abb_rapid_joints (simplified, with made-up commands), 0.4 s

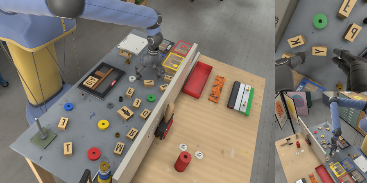R joints 112 6 -118 91 -63 19 -43, 783 107 64, 2 1 -100, -79 -61 -3, 75, tips 0 -50 176, 15 48 178, -15 48 178. Torso joints 646. Base. Camera 1172 -742 938, -32 60 -73, 82 56 11
MoveAbsJ [111.7,6.4,-118.2,91.4,-62.9,19.4,-42.9], v10, fine, tool0;
g_MoveTo 75.3;
Set_thumb [0.0,-49.7,176.3];
Set_index [15.2,48.0,177.8];
Set_middle [-15.2,48.3,177.7];
Set_torso [645.7];
Set_base [0.0,0.0,0.0];

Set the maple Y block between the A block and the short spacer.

MoveAbsJ [110.8,4.7,-119.0,88.5,-63.4,21.2,-45.2], v40, fine, tool0;
g_MoveTo 75.4;
Set_thumb [0.0,-49.9,176.3];
Set_middle [-15.2,47.9,177.8];
